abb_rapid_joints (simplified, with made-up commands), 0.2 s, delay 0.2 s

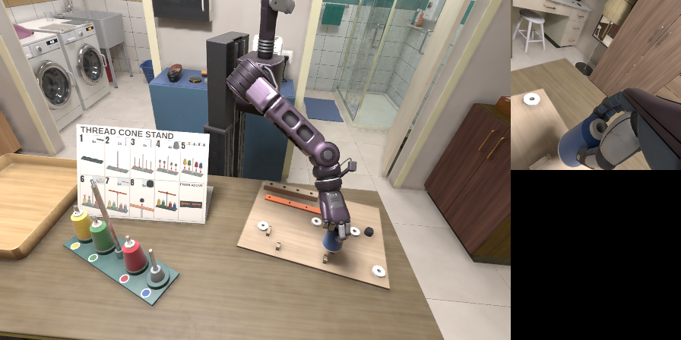R joints -21 117 -12 90 -102 36 -92, 456 -528 989, 15 9 -99, 49 -87 0, 36, tips 13 13 104, 20 62 105, 5 62 105, -8 35 47, -18 35 43. Torso joints 646. Base. Camera 372 -1035 1516, -23 76 -61, 94 34 7
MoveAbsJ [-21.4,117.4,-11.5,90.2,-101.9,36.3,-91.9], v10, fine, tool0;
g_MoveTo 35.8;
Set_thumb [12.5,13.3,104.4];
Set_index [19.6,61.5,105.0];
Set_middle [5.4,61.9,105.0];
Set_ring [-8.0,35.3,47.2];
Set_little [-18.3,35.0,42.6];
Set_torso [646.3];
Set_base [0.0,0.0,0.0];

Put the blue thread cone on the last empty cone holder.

MoveAbsJ [2.3,118.2,-36.6,90.9,-96.0,35.6,-99.6], v600, fine, tool0;
g_MoveTo 21.1;
Set_thumb [13.6,31.2,101.2];
Set_index [18.8,53.9,103.4];
Set_middle [5.3,53.0,102.1];
Set_ring [-8.1,35.0,47.5];
Set_little [-18.0,35.1,42.5];
Set_base [0.2,0.0,0.0];
